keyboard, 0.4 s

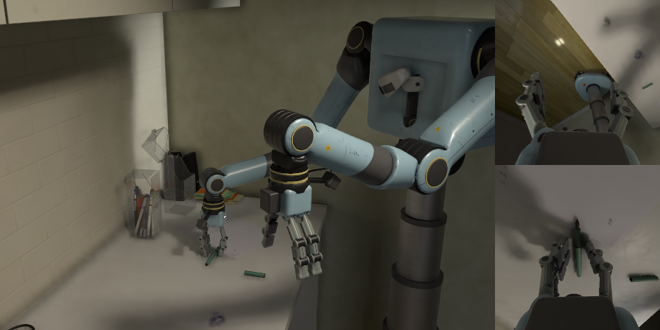R -101 746 1433, -1 100 0, 96 1 -26, 30. L 69 442 818, 0 100 0, -49 0 87, 104. Camera 755, 0 31 95, 100 0 0

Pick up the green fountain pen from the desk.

R> d1 r1 x30
